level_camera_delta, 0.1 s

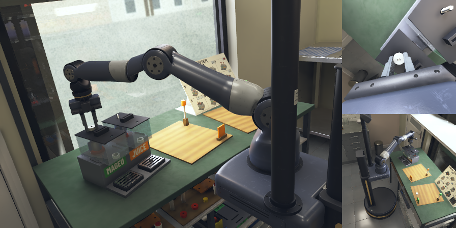R -366 401 983, 1 100 0, 94 -1 34, 27. Base. Camera 620, -5 37 93, 99 13 0

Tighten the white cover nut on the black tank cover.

R500499500499523501492 B500500500
